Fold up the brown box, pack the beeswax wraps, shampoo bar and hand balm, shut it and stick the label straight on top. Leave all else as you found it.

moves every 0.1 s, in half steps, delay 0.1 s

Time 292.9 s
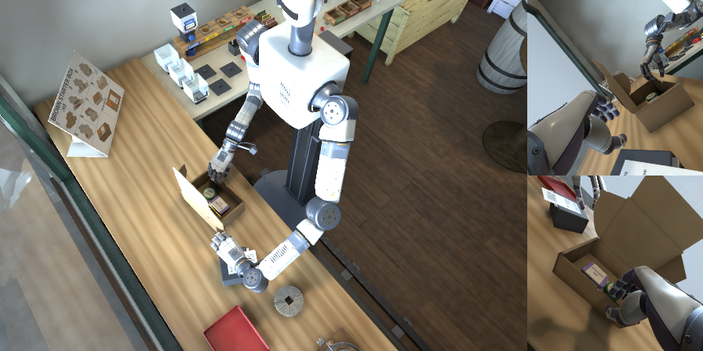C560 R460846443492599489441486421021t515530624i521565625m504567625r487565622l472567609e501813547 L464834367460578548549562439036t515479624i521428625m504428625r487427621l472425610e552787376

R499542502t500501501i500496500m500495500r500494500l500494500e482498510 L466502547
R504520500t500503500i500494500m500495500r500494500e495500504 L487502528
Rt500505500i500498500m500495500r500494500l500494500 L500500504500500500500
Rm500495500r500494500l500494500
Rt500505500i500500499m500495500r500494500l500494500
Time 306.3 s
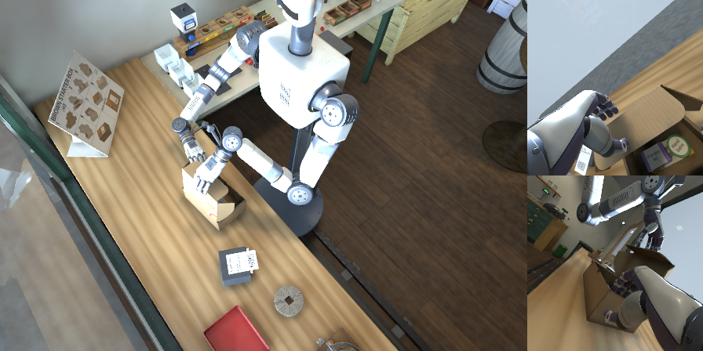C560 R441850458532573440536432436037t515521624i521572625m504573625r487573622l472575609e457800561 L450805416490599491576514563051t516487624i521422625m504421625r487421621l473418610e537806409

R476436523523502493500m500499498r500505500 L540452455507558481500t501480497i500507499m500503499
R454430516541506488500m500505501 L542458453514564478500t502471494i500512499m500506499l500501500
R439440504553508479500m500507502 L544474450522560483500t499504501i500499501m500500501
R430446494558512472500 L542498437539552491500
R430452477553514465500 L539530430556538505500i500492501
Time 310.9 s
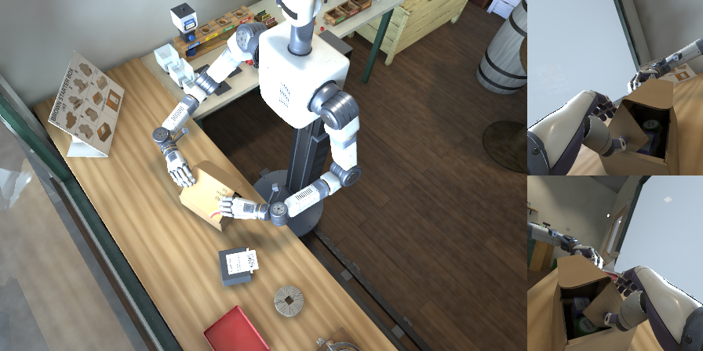C560 R430835437553570452516436425046t515517625i521578626m504577625r487578622l472579609e443799540 L468835408438570536577564507046t515483624i521423625m504423625r487422621l473420609e584813433

R489488507t500483499i500514499m500514500r500514500l500513499 L499502502t500513501i500484501m500486500r500486500l500487499
R485470512509508508500t500482499i500515499 L499504502t500512500i500483500
R488450516525522520500t500488499 L499506502i501490499
R493438519536534530500t500498500i500501500m500501500r500501500l500501500 L501506503m500499500r500499500
R498434518536536532500t500504500i500498500 L500504504
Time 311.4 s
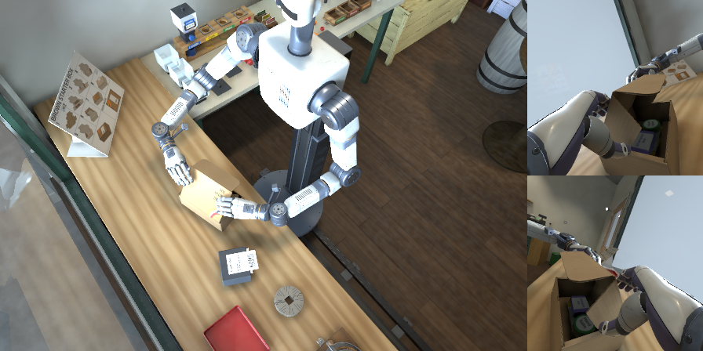C560 R427830438545577454514443419078t515499624i521593625m504591625r487591622l472592608e441795547 L468835408439570536577564507075t515497625i521405625m504409625r487409621l473407608e584813433

R500436514535536531500 L499504502i500502500
R501440510534536529500 L497504501i500503500
R504444509531536529500i500499500 L498506499i500505500
R516452508520542524500 L499506502i500506500
R532462506508548524500 Li500507501
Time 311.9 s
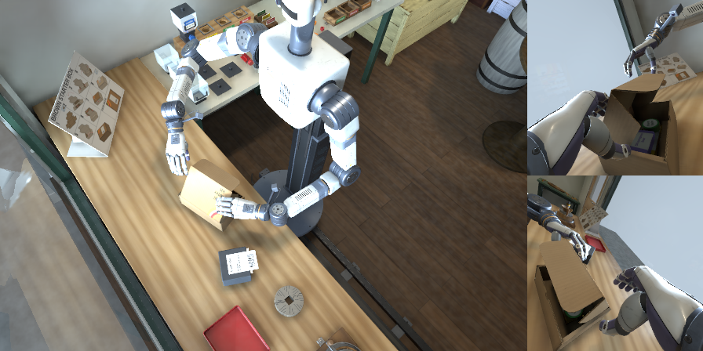C560 R426816443510596472499472404074t515503624i521591625m504591625r487591622l472592608e430778560 L468836408438570536577564507076t515497624i521403624m504409625r487409622l473407608e584813433

R552476504493552519500 L501508503i500508501
R567486499478552517500e603600501 L502512501i500508501
R578498497468552513500 L500516500i500508501
R581502492465550514500e696624486 L500518500i499508501e504500493
R574512488472542511500e705602475 L500518500i499508501e505498492
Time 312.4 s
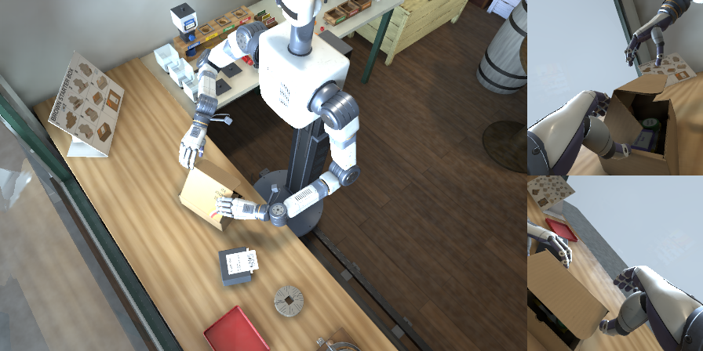C560 R438809443483592466464462415073t515503624i521591625m504591625r487591622l472592608e448795561 L468837408438570536577564507073t516496624i522406625m504409625r487409622l473407608e583813434

R562528477483528508500 L499518502t498502500i499508501e502500497
R546542468492514505500 Lt497504500i499508501e500500504
R537548464499506502500 Lt497505500
R525538471 Lt496506500i499508501
R513520482 Lt496507500i500508501
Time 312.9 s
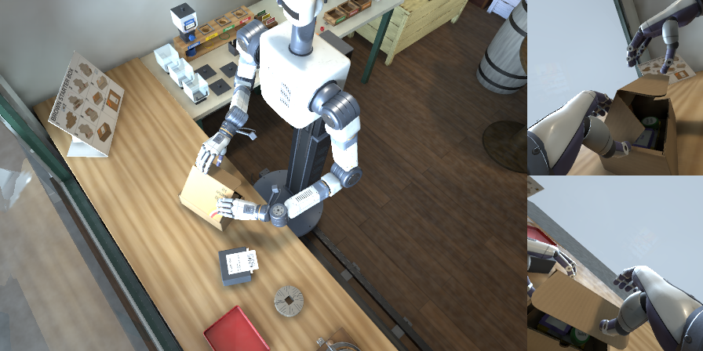C560 R453815437469585458450448431073t515503624i521591625m504591625r487591622l472592608e484810555 L468838408439570536577563507070t517493625i521408625m504409625r487409622l473407608e584812431

hold
Lt495508499
Lt495509499
Lt494509499
R498502499 Lt494510499i499506500
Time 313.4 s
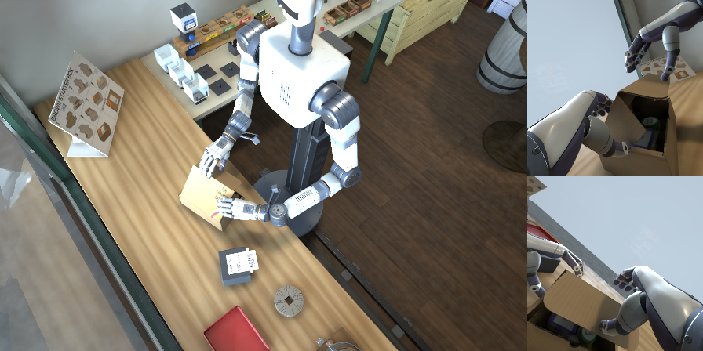C560 R455818436469586458449448431073t515503624i521591625m504591625r487591622l472592608e486811553 L468837408439570536577563507069t517494625i521410626m504409625r487409622l473407608e584812431

R493508496505498496500t500505501i500497501m500499500r500495500l500496501
R488518490511498490500t501516501i500491501m500496500 Lt494511498
R485526486513498491500t500507500i500494500m500495500r500495500l500495500 Lt494511498
R490528489m500495500r500496500l500499499 Lt493512498i500505500
R494524494t500501500i500497500m500495500r500495500l499501499 Lt493512498
R495522497497500501500i500497500m500495500l499503498 Li501503500
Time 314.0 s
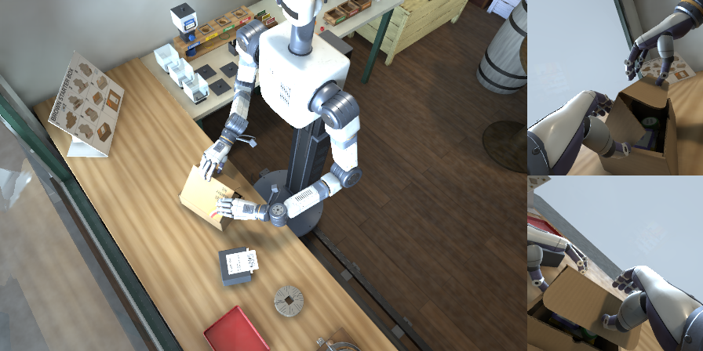C560 R453822434474589463448455427059t515511624i521584625m504586625r487586622l473583611e483812550 L468837408439570536577563507069t516495625i520412626m504409625r487409622l473407608e584812431

R494522494t500504500i500495500m500495500r500495500l499504498 Lt493513498
R493522493496500502500t500501500i500499500m500499500l499501498 Li501501500
R493522493t500509499i500495500m500498500r500495500l499496498 Lt493514498i500500499
R493518493496500502500t501520497i500489499m500494499 Lt492515497i500499500
R492518490t501524495i500487498m500493498r500496500l499496499 Li500497500
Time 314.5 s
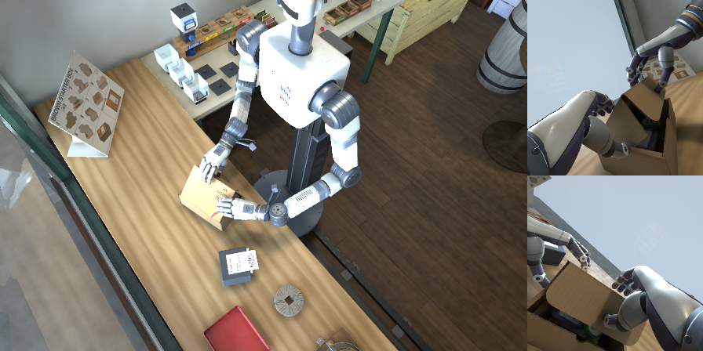C560 R452826433473588461449453428050t515515624i521580625m504581625r487579622l473581610e484812551 L468837408439571536577563507068t516494625i521414625m504409625r487409622l473407608e584812431

R490516489496500502500t501513498i500494499m500496499l500498500 Lt492516497i500497501
R492514490t499491502i500502501m500500501r500500499l500501500 Lt493514497i500497500
Rt500486502i500504501r500501500 Lt503494502i500504500m500501500r500507500l500506501
R503508499496500502500t500486502m500500501r500501500l500501500 Lt506485503i500507500m500502500
R507518507491500506500t501491500i500501500 Lt506484503
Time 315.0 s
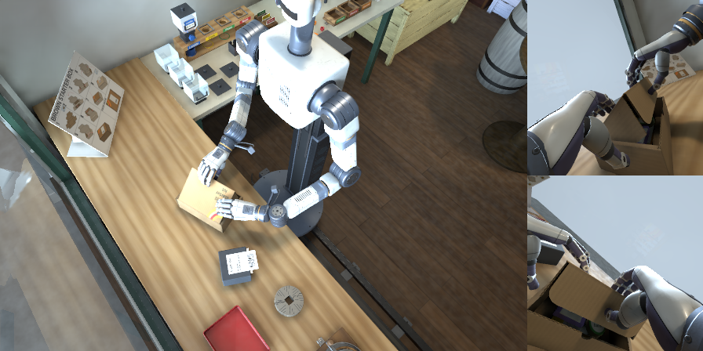C560 R451829431471587460449450429043t514518625i521576626m504576625r487576621l473579609e486812551 L468840408439570536577563507081t510506623i521409625m504410626r487412622l473411609e584813432

R509528513487500509500i500499500
R509534513486500510500t501498500e554494520
R507536511486502510500t501506500i500497500r500494500l500494500e565494513 Lt502493500i500502500m500501500r500501500l500501500
R508536510486502510500t501512499i500496499m500498499e571494504 Lt503500500i500494500m500498500r500493500l500495499
R507530507487500509500e559496500
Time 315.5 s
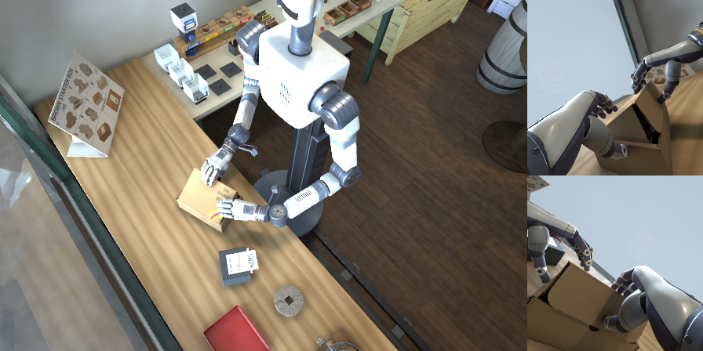C560 R452835434465581452453441435049t515512625i521576626m504576625r487576622l472577609e496811554 L468840408439570536577564507068t513496625i521415626m504411626r487416622l473413609e584813432

R505520503r500499500e532498499 Lr500494500
Re511500498 Lt503500500
Rt501509499m500496499r501498499 Ll500499500
Ri500495500 Lt503500500
R499500497t501507500i500496500m500497500
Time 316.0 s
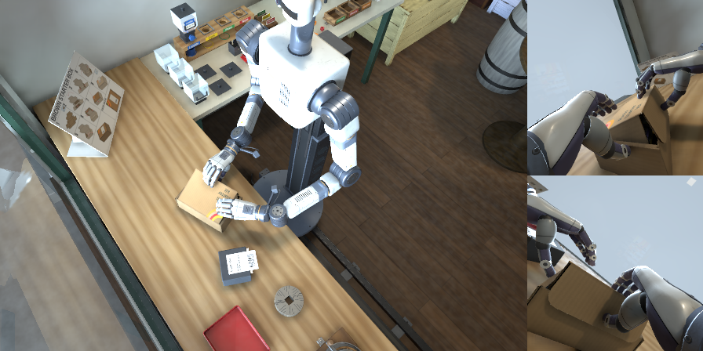C560 R453838435462576448455435438048t514514624i521577625m504577625r487576622l473573609e503810555 L468839409439570536577564507074t514498624i521409626m504409626r487409622l473408608e584813432

R496488495504498498500t500502500i500499500m500499500r500499500 Lt503499500
R491474492508496495500t500499500i500501500m500501500r499501501l500501500
R488462490510494492500t500499500i500502500m500502500r499502501l500502500
R488462493510494492500t500499500
R490462494510494492500r500501500
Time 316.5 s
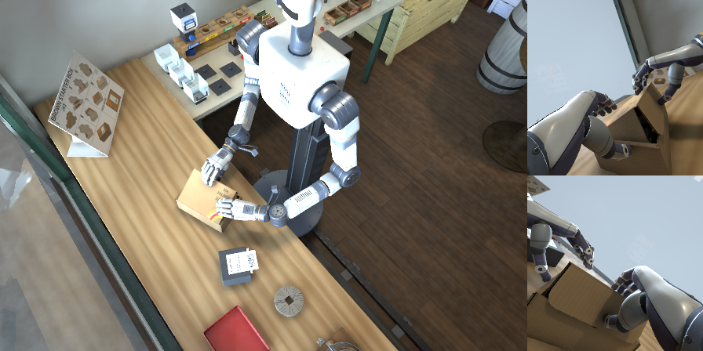C560 R452834434466580450455439434049t514513624i521577625m503578625r487576622l473573609e492811556 L468840408439570536577564507073t516497624i521409626m504409626r487409622l473407608e584813432

R493466493509494494500
R494476494 Lt500499500
R497492498503498499500 Lt499499500
Lt498500500i500501500
hold
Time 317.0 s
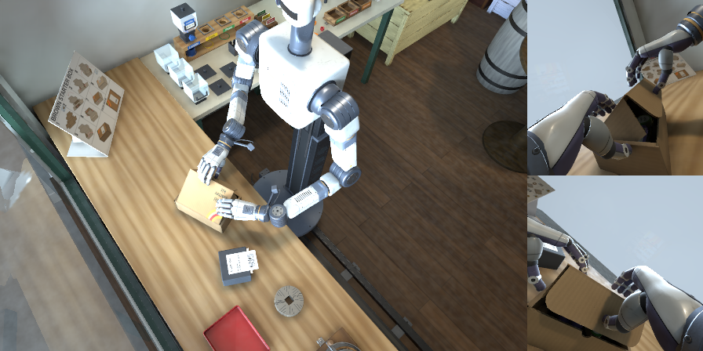C560 R451828433471584454455446429052t514512624i521578626m503579625r487577622l473574609e480810555 L468839408439570536577564507073t517497624i521408625m504409626r487409622l473407608e584813432

hold
Li501502500
hold
R499500502t500502500
Li500502500
hold
R498500499
hold
Rt500502499
R499502497503498499500t501505500i500498500m501499500r501501499l500505500 Li500503500
